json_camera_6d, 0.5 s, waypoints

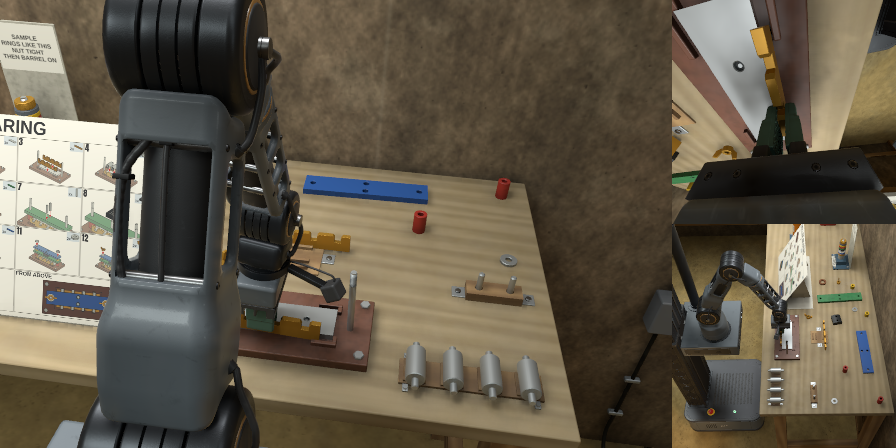R -106 134 852, -10 79 60, -14 59 -79, 8. Base. Camera 1522, 3 -80 -60
{"arm": {"position": [-0.106, 0.134, 0.852], "rotation": [0.986, 0.162, -0.049, -0.137, 0.591, -0.795], "gripper": 0.008}, "base": [0.000, 0.000, 0.000]}

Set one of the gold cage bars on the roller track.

{"arm": {"position": [-0.094, 0.135, 0.850], "rotation": [0.987, 0.151, -0.056, -0.136, 0.593, -0.794], "gripper": 0.000}, "base": [0.000, 0.000, 0.000]}
